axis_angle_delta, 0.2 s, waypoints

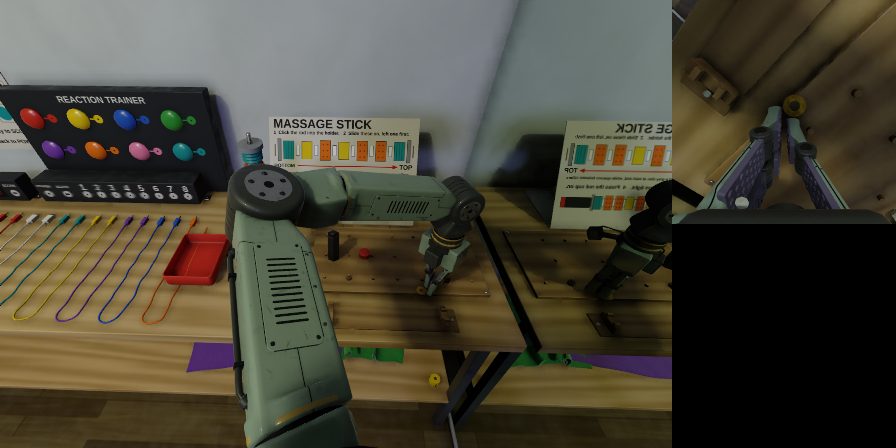R 741 -112 21, 0 0 -100, 58 82 0, 5. Base. Head 11 42. Camera 238 17 623, 73 15 -67, 20 -98 0

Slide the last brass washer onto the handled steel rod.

position: -0.9 0.6 0.6; rotation: 0.38 0.18 -0.91 15.7; gripper: 3.3
base: 0.0 0.0 0.0
head: -1.0 -0.1
